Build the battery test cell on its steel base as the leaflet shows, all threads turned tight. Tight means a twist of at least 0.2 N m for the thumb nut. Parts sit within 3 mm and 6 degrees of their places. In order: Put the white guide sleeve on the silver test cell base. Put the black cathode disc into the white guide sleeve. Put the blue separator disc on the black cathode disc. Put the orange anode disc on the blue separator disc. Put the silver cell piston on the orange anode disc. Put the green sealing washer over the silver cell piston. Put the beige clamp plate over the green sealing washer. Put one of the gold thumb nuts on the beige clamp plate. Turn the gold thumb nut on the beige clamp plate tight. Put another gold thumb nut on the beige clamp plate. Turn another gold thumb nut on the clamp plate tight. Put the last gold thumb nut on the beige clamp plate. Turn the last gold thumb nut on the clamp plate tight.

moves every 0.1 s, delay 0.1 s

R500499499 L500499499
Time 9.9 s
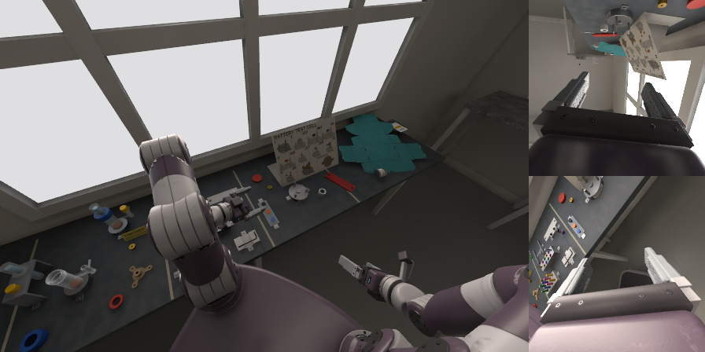C549 R572662301480573566593536489094e579551258 L490653359575528559443484580094e445568326

R501500499500501500500
R505501500499504501500
R511502500497509503500
R519503500495515505500
R526505499494521507500
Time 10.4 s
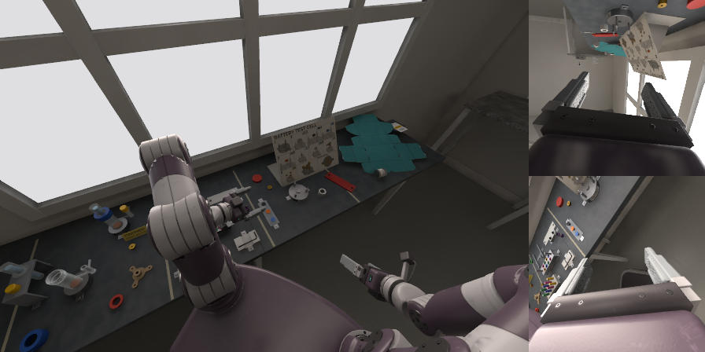C549 R575662301482573566591537483094e580551258 L490653359575529559443484580094e445568326

R533506498493527509500
R540507496493534511500e504501500
R545507493493541512500e503501499
R549507490493547514500e504500499
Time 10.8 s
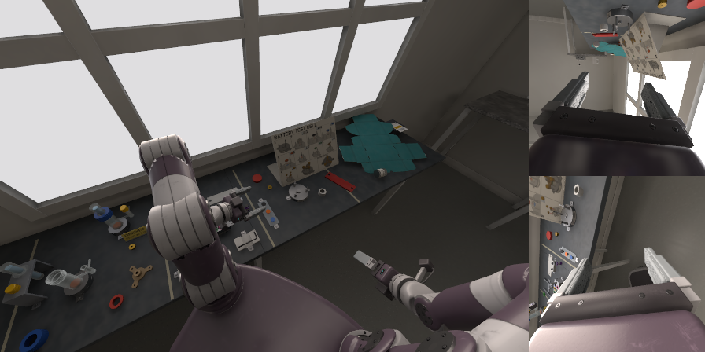C549 R588665300496578562572545447094e583551258 L490653359575529559443484580094e445568326

R552506486495553517500e506500500
R554506482497558518500e507501499
R553505478500563519500e507501499
R550503474502568519500e506501498
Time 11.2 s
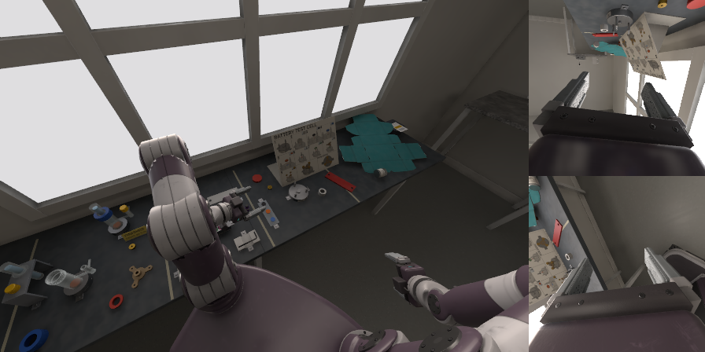C549 R609668295518584551505551414094e586552258 L490653359575529559443484580094e445568326

R547503471505572520500e507501498
R542502470509575520500e508502498
R536501470512577519500
R531501472514579518500
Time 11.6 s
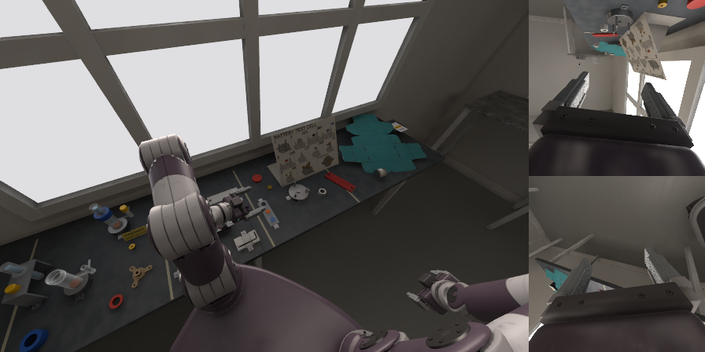C549 R629670284533590530419543461094e590552257 L490653359575529559443484580094e445568326

R526501475516580518500
R521500479518580517500
R517499484519579517500
R514498489520576516500e509503493
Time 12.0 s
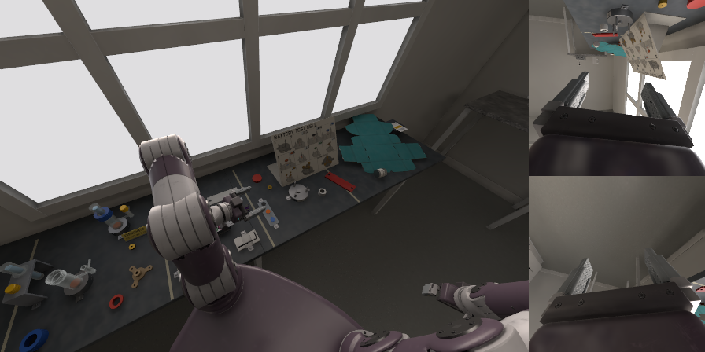C549 R640671274532594513429515569094e595553256 L490653359575529559443484580094e445568326

R511498494520573516500e511503493
R510497500520571516500e511504494
R511496505519566516500e510504495
R511494509519561516500e509505496
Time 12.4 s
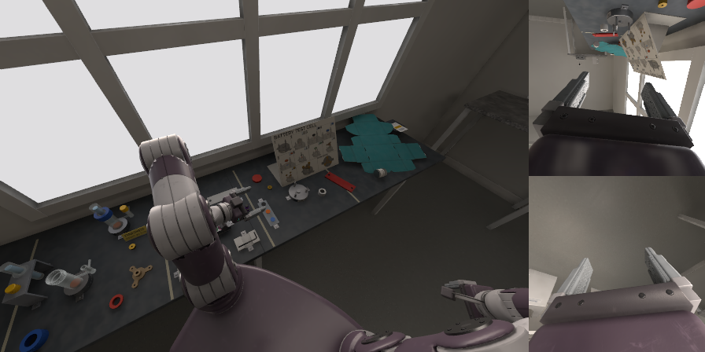C549 R645671272520597513529481594094e599555253 L490653359575529559443484580094e445568326

R512492511518557515500e507504494
R512491512517551515500
R512490513517545514500
R512490512516538513500
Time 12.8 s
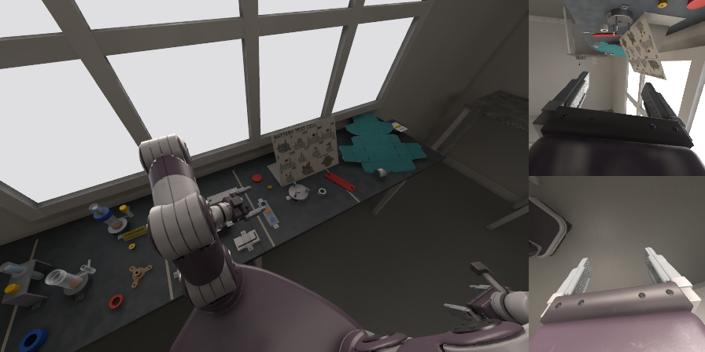C549 R650668276514596525592478534094e603556251 L490653359575529559443484580094e445568326

R512490511513532511500
R509491508511525510500
R508492507509519507500
R505494504506513505500
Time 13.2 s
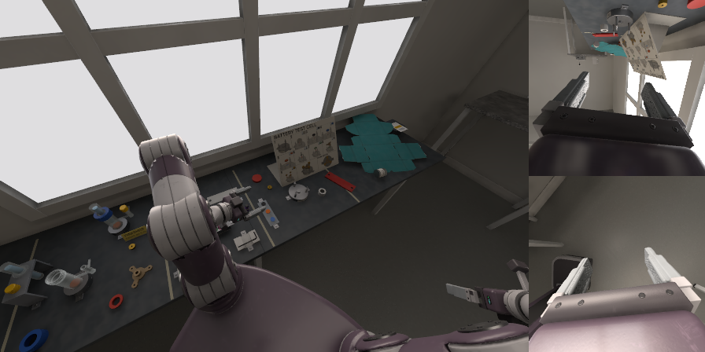C549 R655664281512592538598494483094e605557250 L490653359575529559443484580094e445568326

R502496502503507503500
R500498500502503501500
R500499500
hold
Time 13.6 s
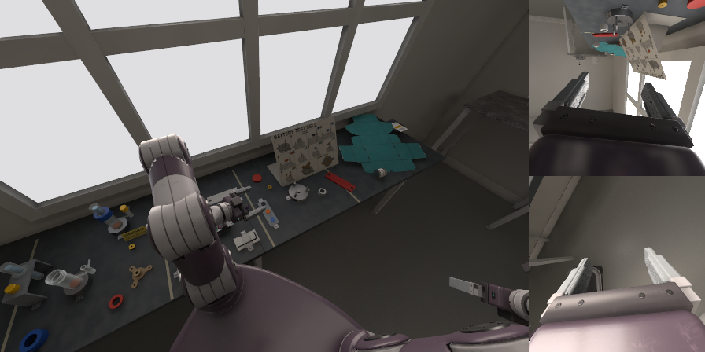C549 R657663282513590542595500470094e605557249 L490653359575529559443484580094e445568326

hold
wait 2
R498498499
hold
hold
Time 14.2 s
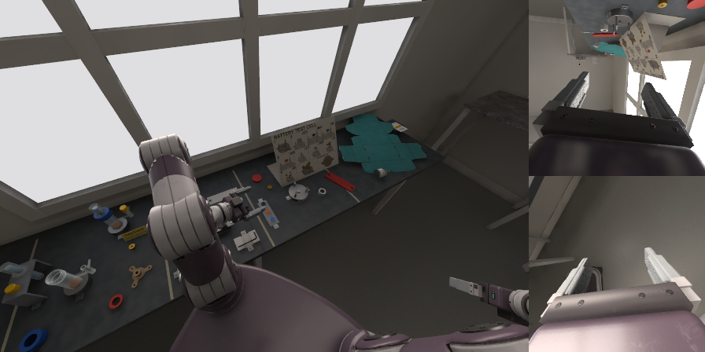C549 R657662282513590542595500470094e605557249 L490653359575529559443484580094e445568326

hold
L499500500
L498501503498499502500
L496503507495498504500
L493504511492497507500
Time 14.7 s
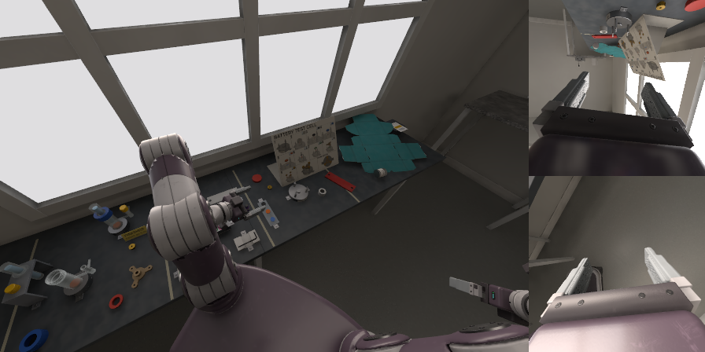C549 R656662282513590542595500470094e605557249 L490653360574531560442485580094e445568326

L490503516490495510500
L486501520487491512500
L482496523486486512500
L479488525485482512500
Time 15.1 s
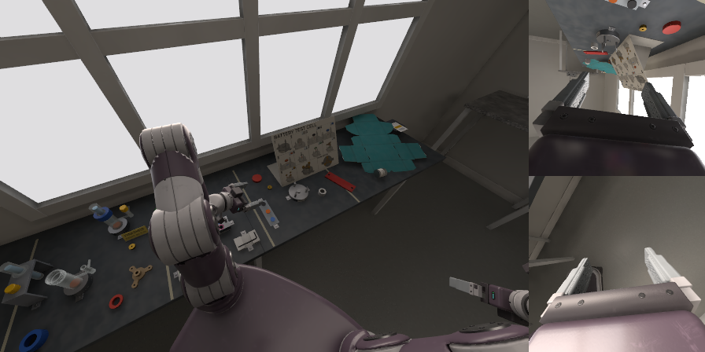C549 R656662282513590542595500470094e605557249 L485654367562551560436489576094e451559323

L477479525485477511500
L476468521486470509500
L477458514488465505500
L481450505490461499500
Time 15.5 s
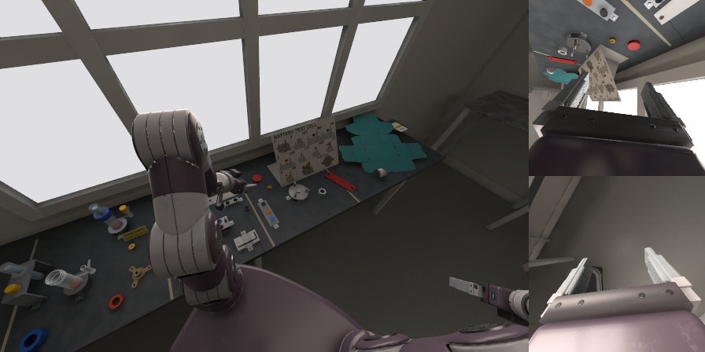C549 R656662282513590542595500470094e605557249 L476644377531570564414493550094e461545311

L484454496489454491500
L488474492486447481500
L493500494484443474500
L498516497483442472500e505504519
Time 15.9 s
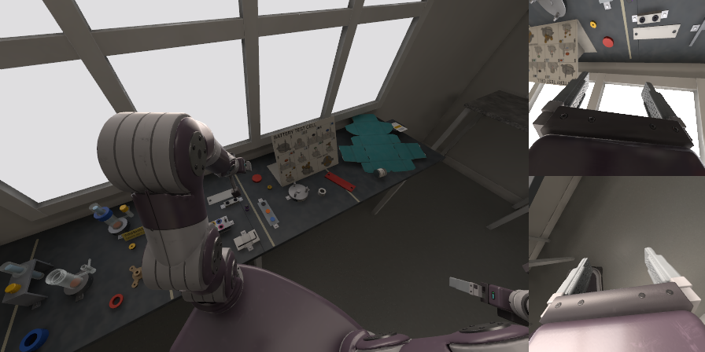C549 R656662283513590542595500470094e605557250 L471630376501580560403515482094e467535293

L503521495484443474500e506505525
R499499500 L508519491484445477500e506505525
L512517487485447480500
L516514485486450483500
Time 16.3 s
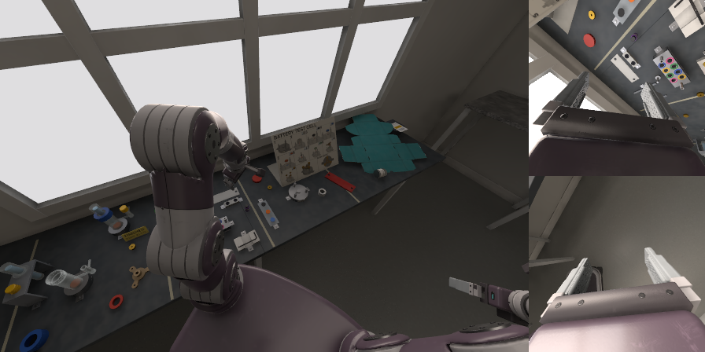C549 R656663282513590542595500470094e605557249 L473639373493593536457530414094e470538301

L518512484487454486500
L519510485487459489500
L518507486488465492500
L516505488490471494500
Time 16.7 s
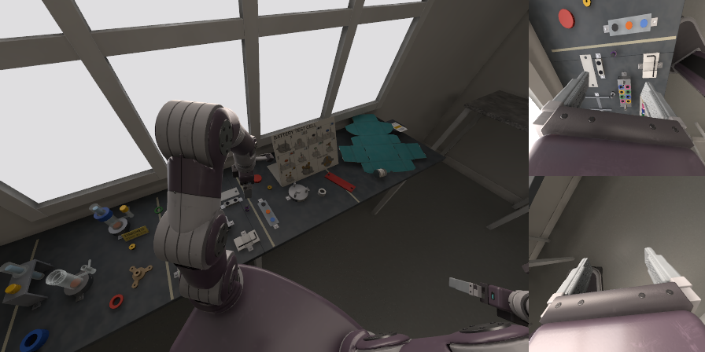C549 R656663282513590542595500470094e605557249 L481644367496599512523513404094e473540309

L513503490492478495500
L509502492494484497500
L505501495497491498500
L501500498499496499500
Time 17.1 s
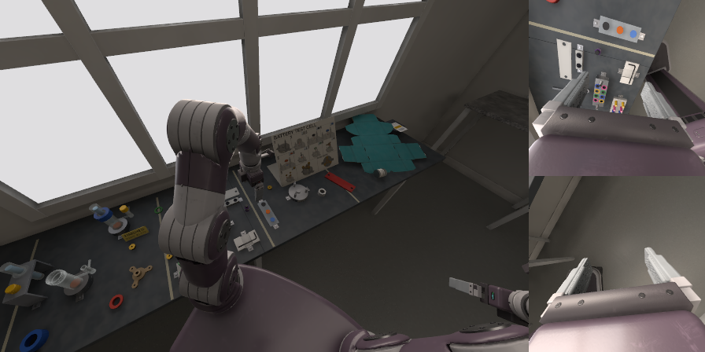C549 R656663282513590542595500470094e605557249 L486645363499600501552501414094e475542313

hold
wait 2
L499499499
hold
L498498498
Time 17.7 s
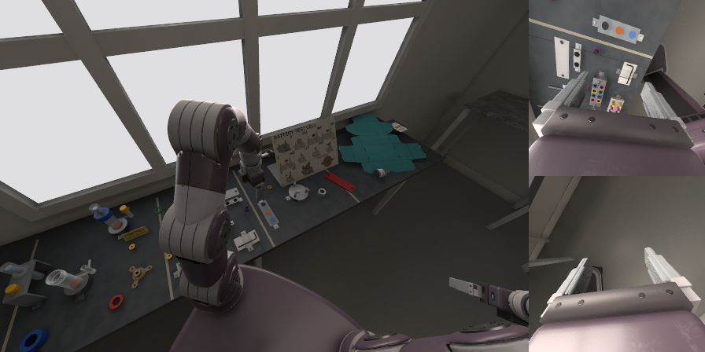C549 R656663282513590542595500470094e605557249 L487645363500600500553500415094e475542313

hold
hold
hold
B500500502
B502499508
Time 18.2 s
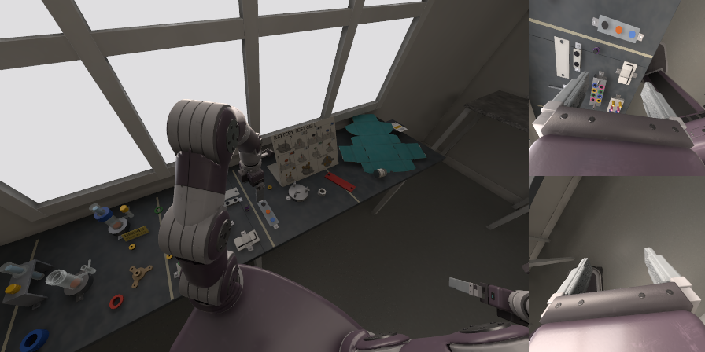C549 R656663282513590542595500470094e605557249 L487645363500600500553500415094e475542312

B504498518
B506497530
B508497540
B510496549
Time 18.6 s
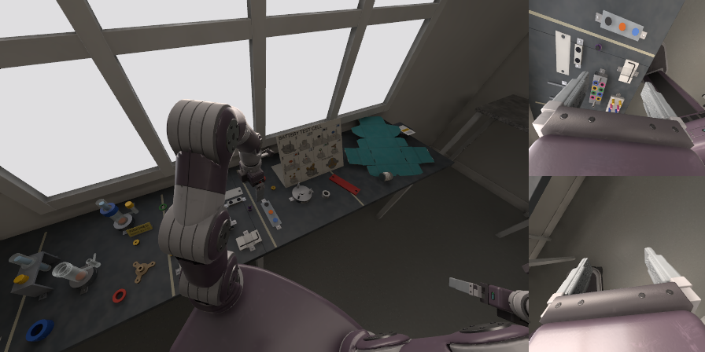C549 R656663282513590542595500470094e605557249 L487645363500600500553500415094e475542313

B512495557
B514494564
B515494570
B516494576
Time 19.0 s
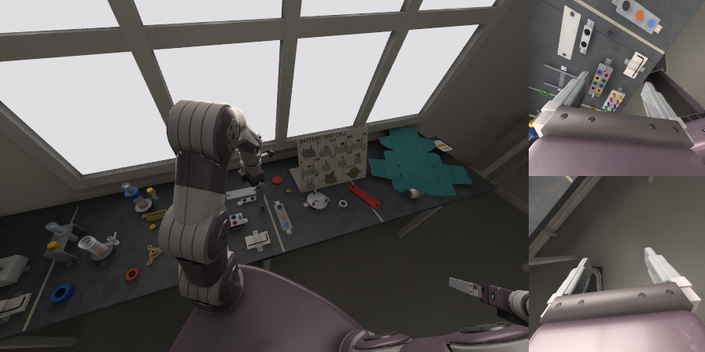C549 R656663282513590542595500470094e605557249 L487645363500600500553500415094e475542313

B516494580
B517494582
B517493582
B517493582
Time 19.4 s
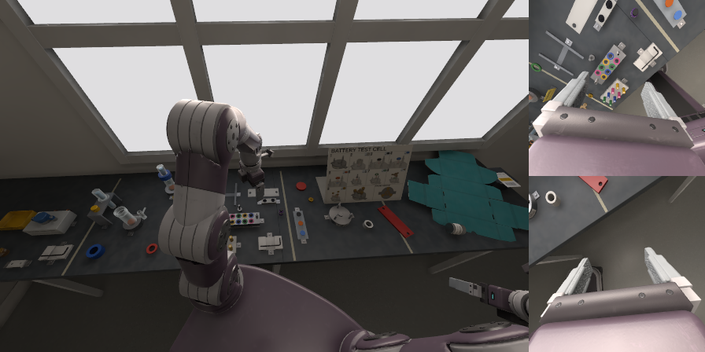C549 R656663282513590542595500470094e605557249 L487645363500600500553500415094e474542313

B517494579
B516494576
B515494572
B514494566
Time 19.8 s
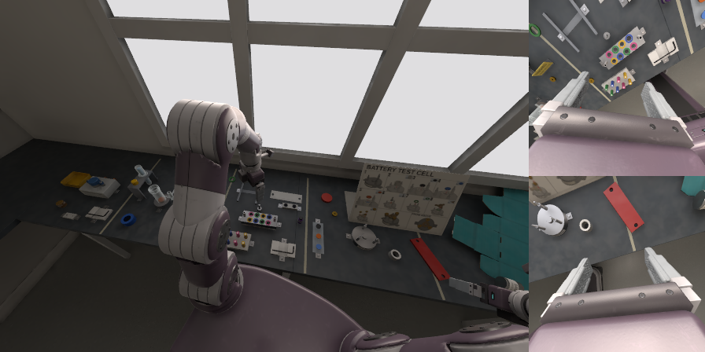C549 R656663282513590542595500470094e605557249 L486645363500600500553500415094e474542312

B512495558
B510496550
B508497540
B506497530
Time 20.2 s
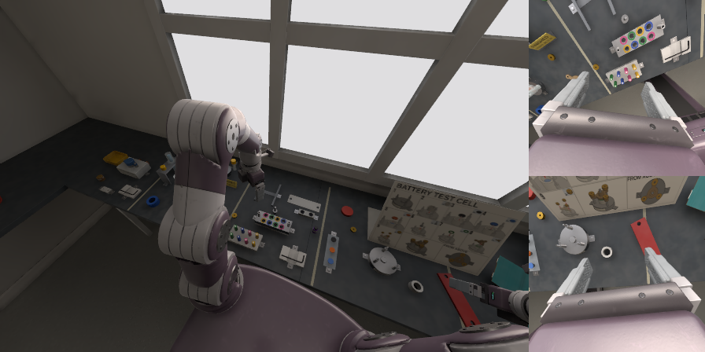C549 R656663282513590542595500470094e605557248 L486645362500600500553500415094e474542312

B504498520
B502499510
hold
hold
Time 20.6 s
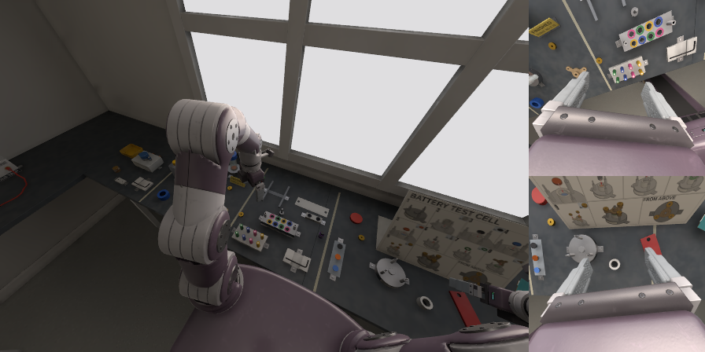C549 R656663282513590542595500470094e605557249 L486645362500600500553500415094e474542312

hold
R499503500e500504500 L499503500e500504501
R499511500e500512500 L499511500e500512500
R499518500e500519500 L499519499e500519500
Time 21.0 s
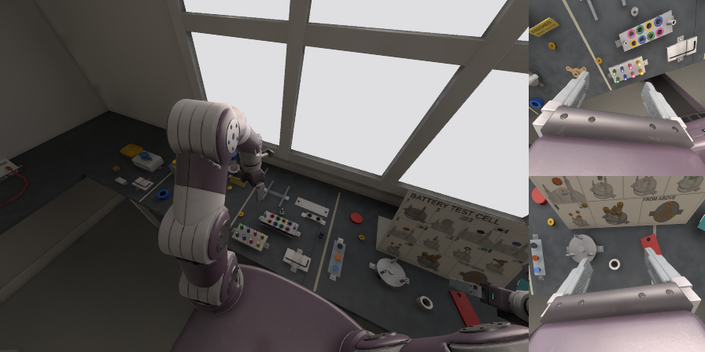C549 R656663282513590542595500470094e605557249 L487645363500600500553500415094e475542313

R499522499e500522500 L499523499e500522501
R499521499e500522500 L499522499e500522500
R499516499e499518500 L499517499e499519498
R499508499e499510500 L498508499e499511498
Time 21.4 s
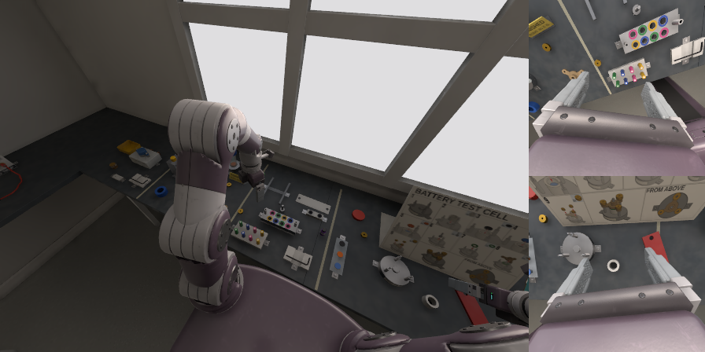C549 R656664282513590542595500470094e606558249 L487646363500600500553500415094e475542313

hold
hold
hold
hold
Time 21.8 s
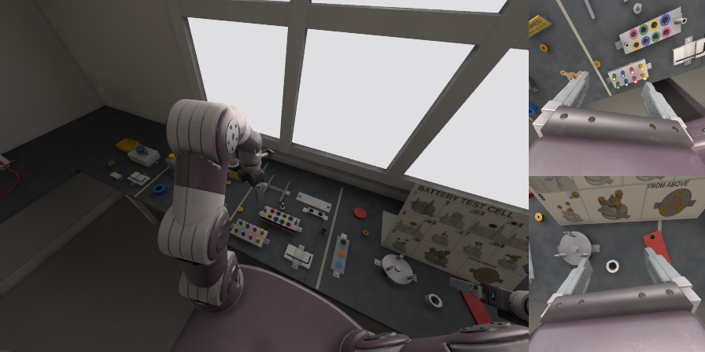C549 R656663282513590542595500470094e605557249 L486645363500600500553500415094e475542312

R493502497
R486506494
R481514491
R480523490500500500470
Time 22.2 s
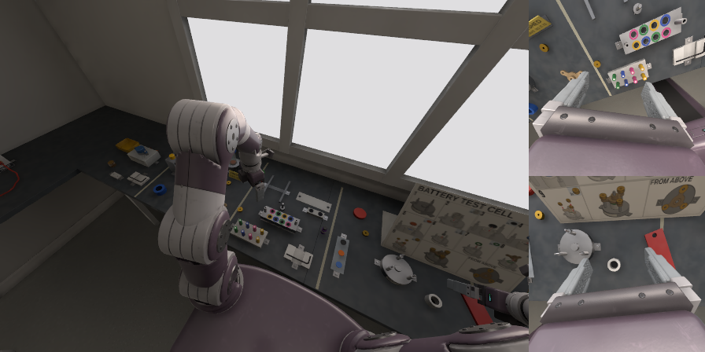C549 R654664281513590542595500470094e604557248 L486645363500600500553500415094e475542312

R483531492
R489533495
R494528497
R498519498500501499500
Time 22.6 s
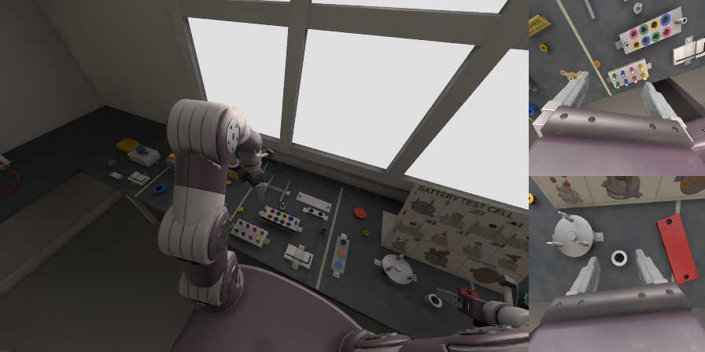C549 R648676278512590542595501470064e607563248 L487645363500600500553500415094e475542312

R499513499
R498509499
R499504500
R499501500
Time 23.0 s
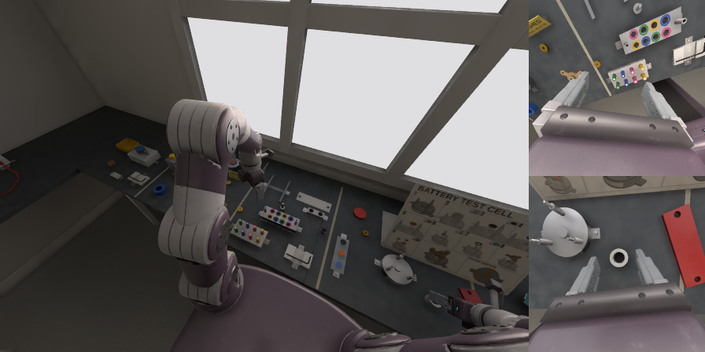C549 R647683277513590542595500470064e609569248 L487645363500600500553500415094e475542312

hold
R499499499
hold
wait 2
R500506499500500500488
